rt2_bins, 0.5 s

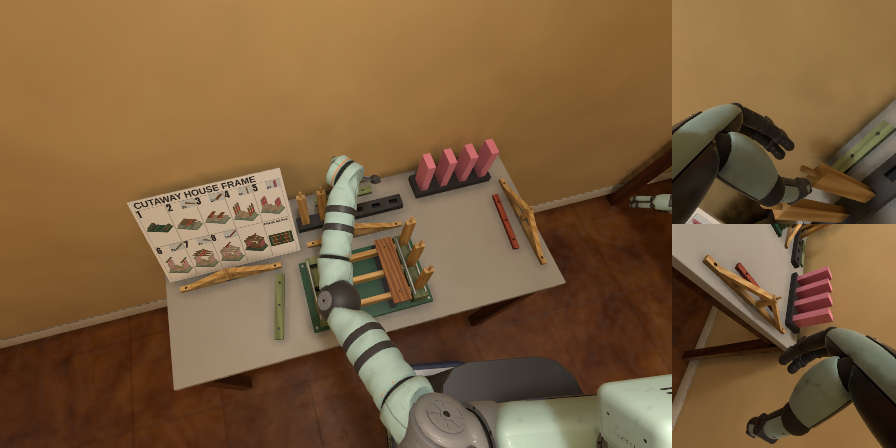R 539 -515 195, 36 -14 -92, 35 94 -1, 61, tips 13 3 104, 18 76 105, 3 76 105. L 673 337 242, 0 0 -100, -98 -18 0, 31, tips 12 -17 104, 18 -61 105, 3 -61 105. Base. Camera 104 376 1175, 42 -2 -91, -7 -100 -2

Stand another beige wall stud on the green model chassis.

0 128 128 128 128 128 128 64 128 128 128 128 128 128 128 128 128 128 127 101 128 128 128 155 128 128 128 128 128 128 128 128 128 128 128 128
